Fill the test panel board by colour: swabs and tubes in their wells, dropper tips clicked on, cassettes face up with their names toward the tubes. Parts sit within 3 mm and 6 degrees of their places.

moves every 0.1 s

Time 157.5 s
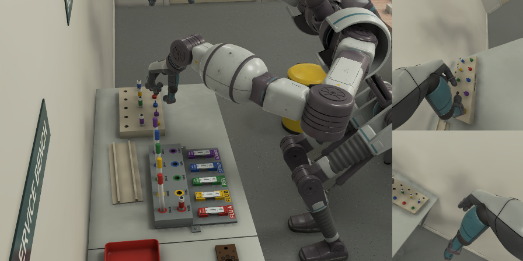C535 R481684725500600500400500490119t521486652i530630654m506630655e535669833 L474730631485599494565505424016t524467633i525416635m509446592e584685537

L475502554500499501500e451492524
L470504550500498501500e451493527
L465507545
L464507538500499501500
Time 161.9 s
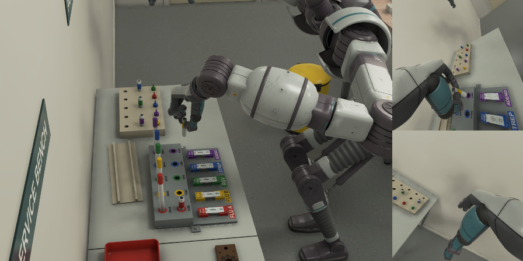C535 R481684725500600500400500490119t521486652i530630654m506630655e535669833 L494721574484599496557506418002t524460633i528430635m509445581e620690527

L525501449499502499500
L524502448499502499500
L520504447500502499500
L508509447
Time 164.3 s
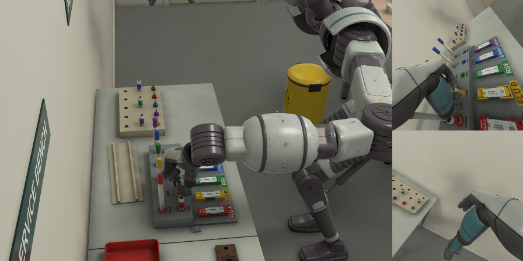C535 R481684725500600500400500490119t521486652i530630654m506630655e535668833 L489743532485599494553503415002t524460633i528430635m509445581e617693528

Lt501498500i500501500
Lt501500500i500501500
L500502500t500501500i500499500
hold
Lt500501500i500499500
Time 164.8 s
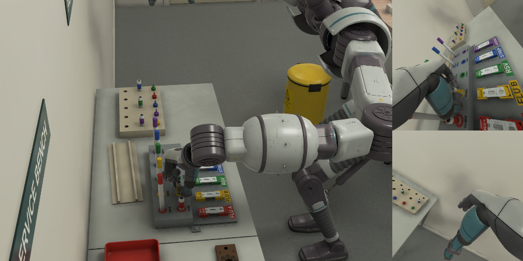C535 R481684725500600500400500490119t521486652i530630654m506630655e535668833 L489744532485599494553503415004t525461633i528429635m509445581e617693528

Lt500502500i500498500
Lt500506500i500494500m500500501
Lt500508500i499489500m500501506
Li498490500m500500507
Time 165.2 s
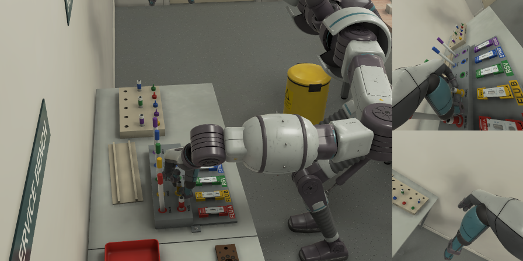C535 R481684725500600500400500490119t521486652i530630654m506630655e535668833 L489744532485599494553503415012t525467633i527422635m509446583e617693528

Lt499502500m500500507
Lt500499500m500500506
hold
hold
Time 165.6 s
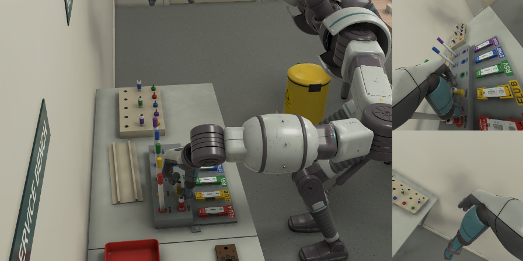C535 R481684725500600500400500490119t521486652i530630654m506630655e535668833 L489744532485599494553503415016t524468633i526416635m509446592e617693528

L500499500
hold
L500499500
L500499500
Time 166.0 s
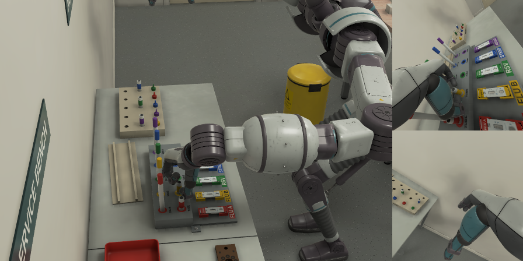C535 R481684725500600500400500490119t521486652i530630654m506630655e535668833 L489743532485599494553503415016t524467633i526416635m509446592e617693528

hold
L500493500
L500483500
L506472504
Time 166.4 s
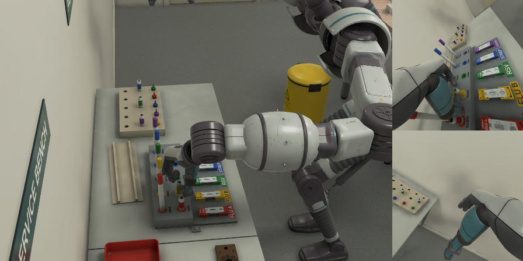C535 R481684725500600500400500490119t521486652i530630654m506630655e535668833 L489740532485599494553503415016t524468633i526416635m509446592e617693528

L518465511500499500500
L529470520
L536483531500499500500
L528496541501498500500
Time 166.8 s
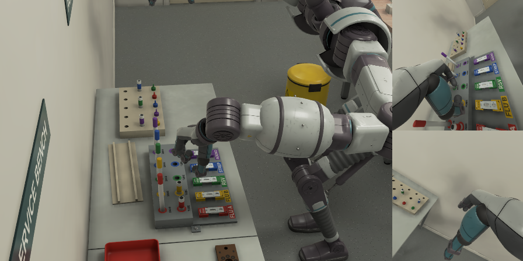C535 R481684725500600500400500490119t521486652i530630654m506630655e535668833 L500729540485599494554503416016t524468633i526416635m509446592e628692527

L511500550501498500500
L493501555501498500500
L482502555
L478501554501498500500
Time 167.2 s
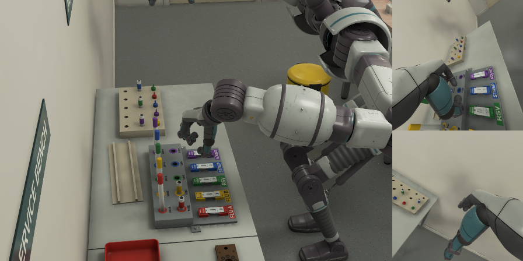C535 R481684725500600500400500490119t521486652i530630654m506630655e535668833 L500729561485599493557503418016t524468633i526416635m509446592e629692527

Re501500500 L477500554501498500500e472495501
L477500553501497500500e470493501
L476499553e468493502
L477501553501498501500
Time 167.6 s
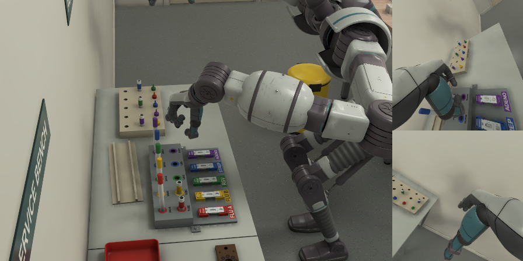C535 R481684725500600500400500490119t521486652i530630654m506630655e535668833 L491729583486599494560504420016t524468633i526416635m509446592e617690528

L477500553500498501500
L477500552500497501500
L477500553501497501500e461493508
L477500553501498501500e460492510
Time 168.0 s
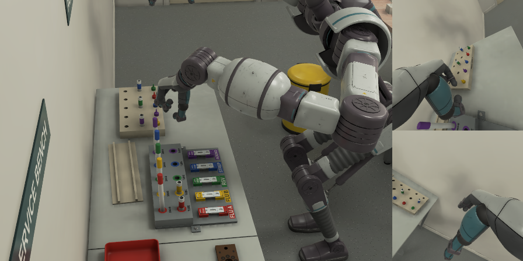C535 R481684725500600500400500490119t521486652i530630654m506630655e535668833 L482729605485599493563504422016t524468633i526416635m509446592e601688531

L477500553500498501500e458492512
L475501552500498501500e454493516
L472502550500498501500e452493519
L468504547501498501500e451494522
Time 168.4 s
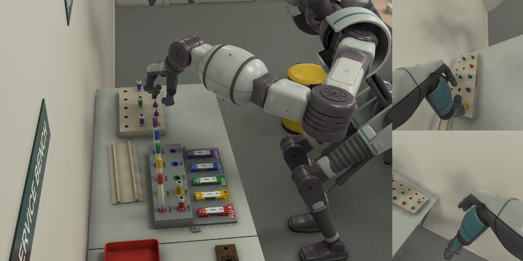C535 R481683725500600500400500490119t521486652i530630654m506630655e535668833 L472730627485599493565504424016t524468633i526416635m509446592e582685537

L463507543e452495524
L463507534500499501500e458497523
L468507524500499501500
L479506513
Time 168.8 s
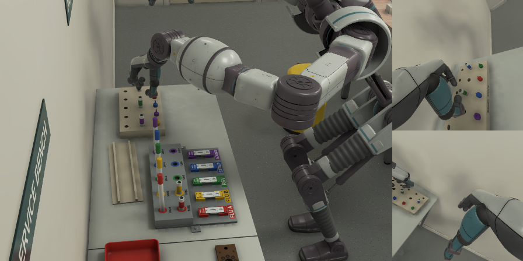C535 R481684725500600500400500490119t521486652i530630654m506630655e535668833 L458732642486599493567504425016t524468633i526416635m509446592e564683547

L490503504
hold
hold
hold
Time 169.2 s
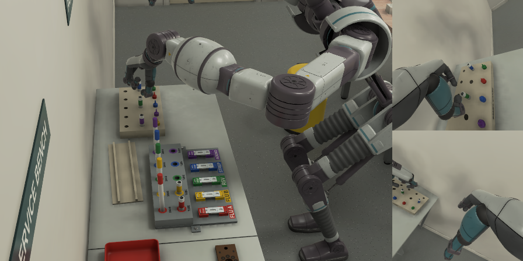C535 R481684725500600500400500490119t521486652i530630654m506630655e535668833 L456733643485599493567505426016t524468633i526416635m509446592e562684549

hold
L500508500t500499500i500502500
L500515500t500495500i501505500
L500520499
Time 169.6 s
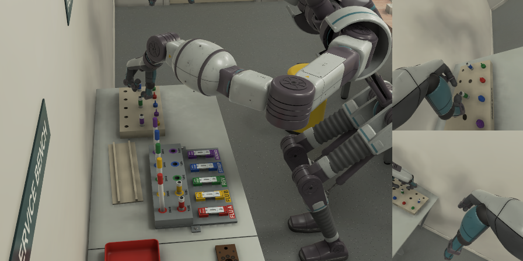C535 R481684725500600500400500490119t521486652i530630654m506630655e535668834 L456736643485599493567505426014t524466633i526418635m509446592e562685549

L500520499i501505500
L500518500i500505500
L500513501t500499500i500505500
L500507500t499498500i500505500e501499499
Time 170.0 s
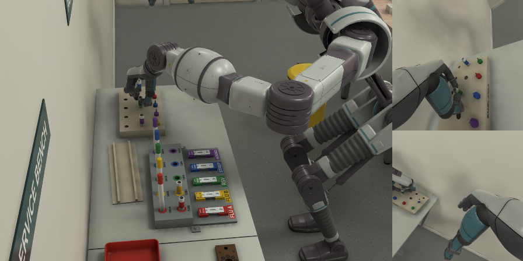C535 R481684725500600500400500490119t521486652i530630654m506630655e535668834 L455743643485599493567505426007t525462633i527425635m509446592e562688548

Lt500497500i501505500
Lt500496500i501505500
Lt500496500i500502500
Lt500499499i500501499
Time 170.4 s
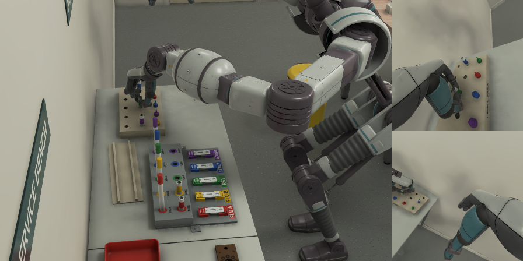C535 R481684725500600500400500490119t521486652i530630654m506630655e535668833 L456744643485599493567505426002t524460634i527429636m509446592e562688548

Lt500498498i500503497m500500497
L500499500i501503498m500501496
L500492500t501496499i501504499m500500496
L500483500m500500496
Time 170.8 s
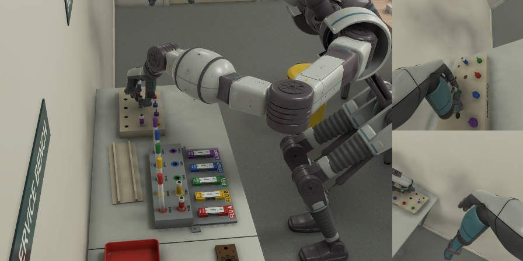C535 R481684725500600500400500490119t521486652i530630654m506630655e535668833 L456743643485599493567505426001t524460633i527429635m509446589e562687548

L501471499m500500496
L504463496m500500496
L510459485500501499500e513486493
L517462473m500499497e523488487
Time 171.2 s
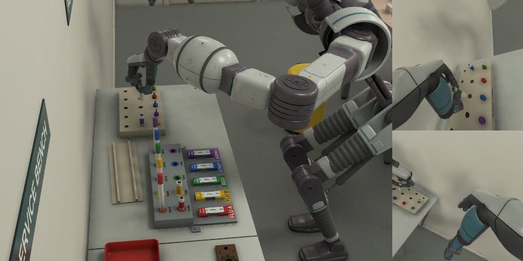C535 R481684725500600500400500490119t521486652i530630654m506630655e535668833 L457729641485599493566505425001t524459633i527429636m509446584e565683547

L523475461500502500500e534495481
L527488455500502500500e541502478
L529496452500502500500e543506479
L530499452500503499500e546508479
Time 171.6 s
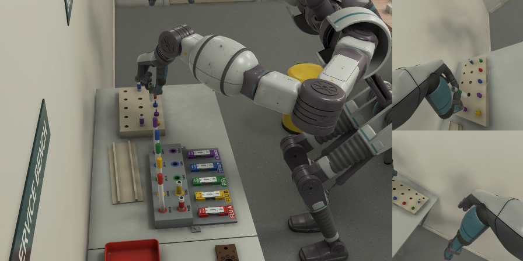C535 R481683725500600500400500490119t521486652i530630654m506630655e535668833 L467721623484598493564505424001t524459633i527429636m509445582e580683538

L530501452500503499500e545507482
L530501453500503499500
L529500453500502499500
L529500452500503499500
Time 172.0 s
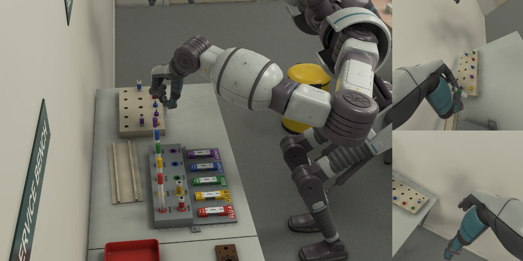C535 R481684725500600500400500490119t521486652i530630654m506630655e535668833 L479722604484598494561506421001t524459633i527429636m509445582e599686531

L529500452500503499500
L530501452500503499500
L530501452500502499500
L529501452500502499500
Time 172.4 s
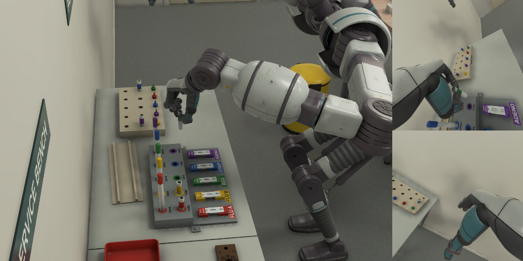C535 R481684725500600500400500490119t521486652i530630654m506630655e535668833 L491721583484599495558506419001t524459633i527429636m509445582e616690528

L528502452500503499500
L524503451
L513509451500502499500
L499516452500502499500
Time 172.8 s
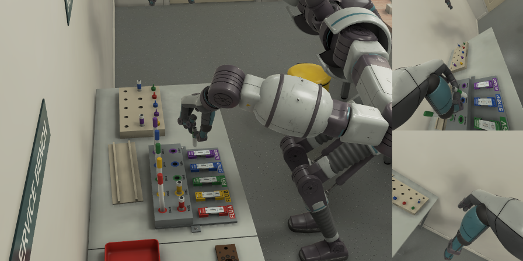C535 R481683725500600500400500490119t521486652i530630654m506630655e535668833 L500723563483599496555506417001t524459633i527429636m509445582e628692527

L482523459499502499500
L470526468e473498500
L470522480499501500500e472497500
L478515488e479497501
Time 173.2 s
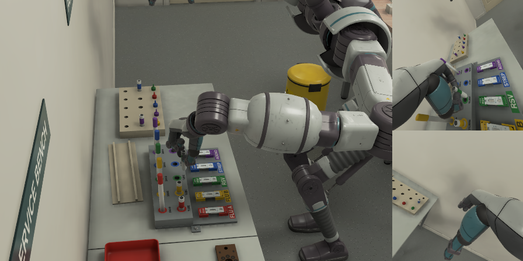C535 R481683725500600500400500490119t521486652i530630654m506630655e535668833 L490732550484599497553506415001t524459633i528430636m509445582e620691527

L489507495
L496501499t500498499m500500499
Lt501499500i500502499m500500501
Lm500500502
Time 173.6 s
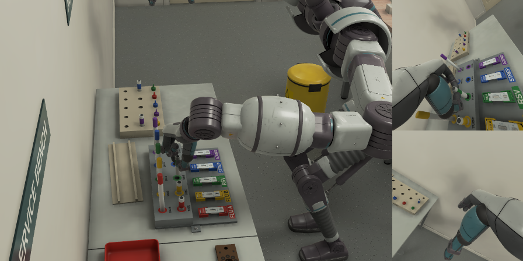C535 R481684725500600500400500490119t521486652i530630654m506630655e535668833 L488734548484599496553505415002t524460633i527430636m509445581e617691528

L499501500501500500500m500500503
L498503500504500500500t500498499
L498505499507500501500
L498507499
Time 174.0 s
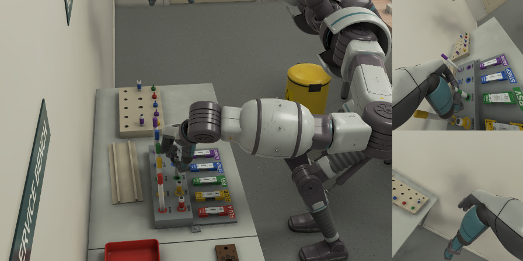C535 R481684725500600500400500490119t521486652i530630654m506630655e535668833 L487735548484599501553510416002t524460633i527430636m509445584e617692528

L499507499503500501500
L500508500
L500509500
L500512500
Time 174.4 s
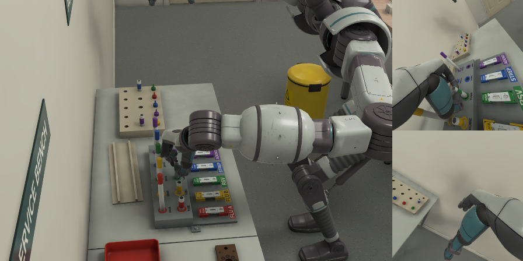C535 R481684725500600500400500490119t521486652i530630654m506630655e535668833 L487738548483598504553512416002t524460633i527430636m509445584e617693528

L500514500
L500513499
L500510499
L500506500
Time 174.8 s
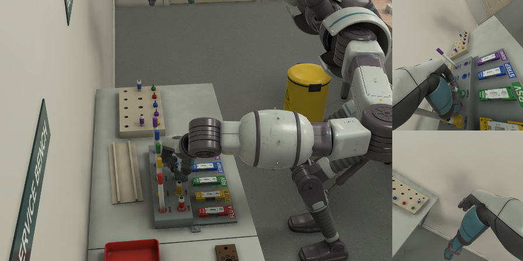C535 R481684725500600500400500490119t521486652i530630654m506630655e535668833 L487743548483598504553512416002t524460633i527430636m509445584e617693528

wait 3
Lt500499500i500501500
Lt501500500i500501500
Lt500501500i500499500
Lt500501500
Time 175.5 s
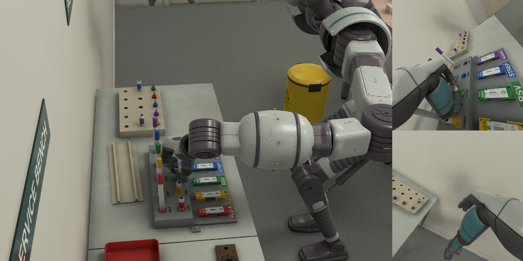C535 R481684725500600500400500490119t521486652i530630654m506630655e535668833 L487744548483598504553512416003t524460633i527429636m509445584e617694528

L500501500t500501500i500498500
Lt500502500
Lt500505500i499495500
Lt500508500i499490499m500500504
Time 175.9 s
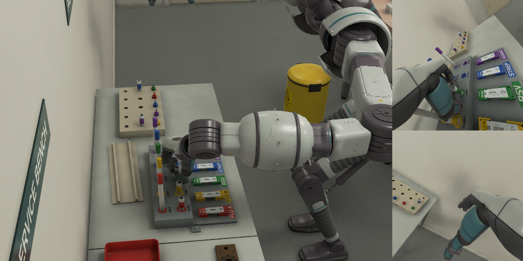C535 R481684725500600500400500490119t521486652i530630654m506630655e535668833 L487744548483598504553512416007t524463633i527426636m509445584e617694528

Lt500507501i499489500m500501506
Lt500503500i499493500m500500506
Lm499500504
Lt500499500
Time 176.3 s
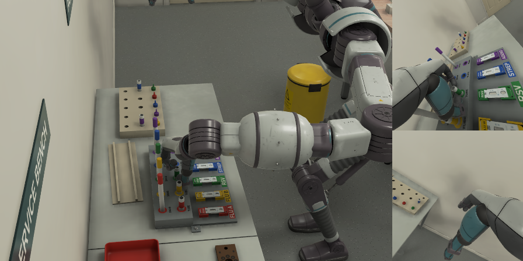C535 R481684725500600500400500490119t521486652i530630654m506630655e535668833 L487744548483598504553512416018t524469633i525416635m508446592e617694528

Lm500500502
Lm500500501
hold
L500499500
hold
L500499500
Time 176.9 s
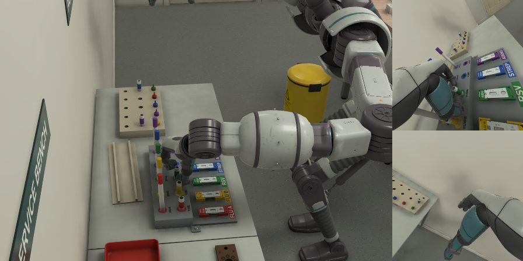C535 R481684725500600500400500490119t521486652i530630654m506630655e535668833 L487744548483598504553512416017t524468633i525416635m508446593e617694528

L500493500
L500483500
L506472503
L516465510
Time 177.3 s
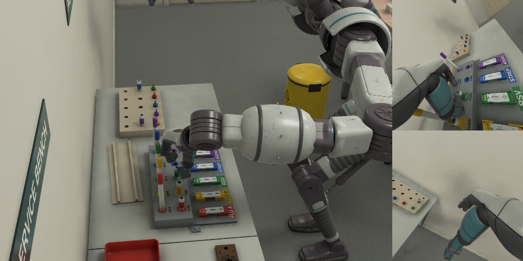C535 R481684725500600500400500490119t521486652i530630654m506630655e535668833 L488736549483598504553512416017t524468633i525416635m508446593e618693527

L527469520499499500500
L534482530499498499500
L528494540
L511499549500499500500
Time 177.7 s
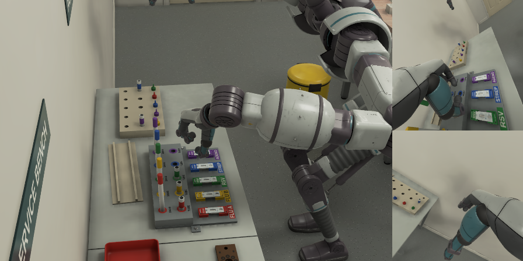C535 R481683725500600500400500490119t521486652i530630654m506630655e535668833 L500729562483599502555511417017t524468633i525416635m508446593e630692527

L492501553500498500500
L479502553500498499500
Re500500499 L474501551500498499500e466495501
L473500550499498500500e463493502
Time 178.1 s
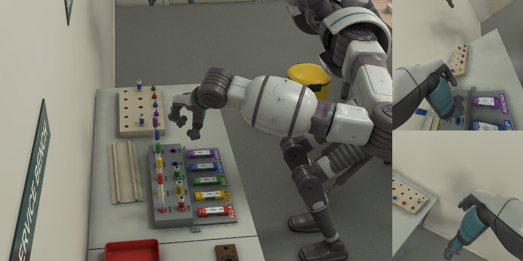C535 R481684725500600500400500490119t521486652i530630654m506630655e535668833 L493730584484599500558509419017t524468633i525416635m508446593e621692527

L473498550499498501500e462493504
L473500550499498500500e460494505
L472500550499498500500e458493507
L472500550499498500500
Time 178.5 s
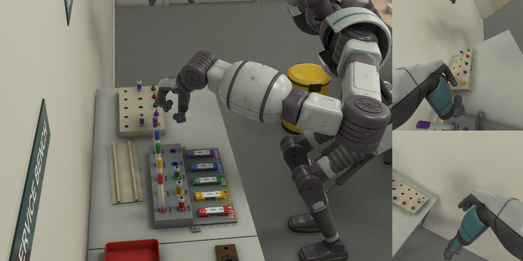C535 R481684725500600500400500490119t521486652i530630654m506630655e535668833 L482729604485599498560508420017t524468633i525416635m508446593e604689530

L472500550500498501500
L473500550500498501500
L473501550499497501500e455490516
L473500550
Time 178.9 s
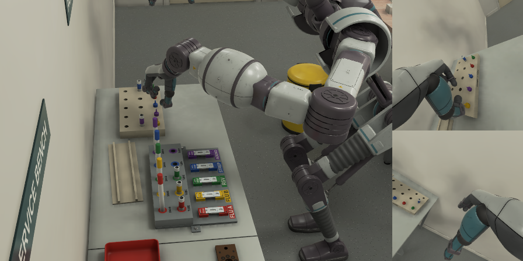C535 R481683725500600500400500490119t521486652i530630654m506630655e535668833 L471730625485599496563507423017t524468633i525416635m508446593e585686536

L473500550499498500500
L474501550499498500500e455493523
Re499502500 L475502551499498501500e455491525
L477503551499498501500e457491528
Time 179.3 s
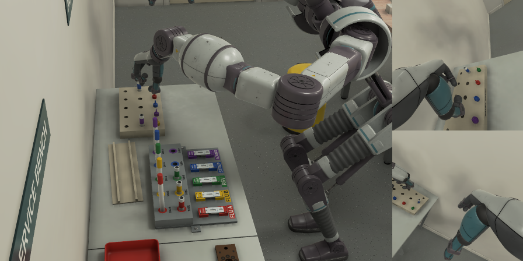C535 R481684725500600500400500490119t521486652i530630654m506630655e535668833 L461730646485599494565505424017t524468633i525416635m508446593e566682546

L479506552e457496530
L480505553500498501500e460495531
L484508547e465498529
L487503538500499501500e474495524
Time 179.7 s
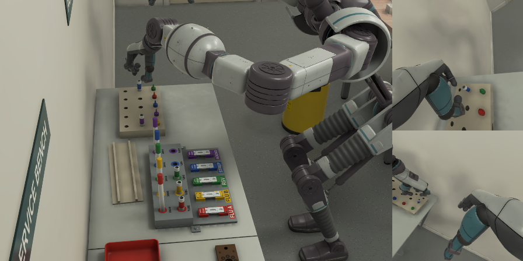C535 R481684725500600500400500490119t521486652i530630654m506630655e535669833 L454732667485599493567505426017t524468633i525416635m508446593e550680559

L494506523
L497501510
hold
hold
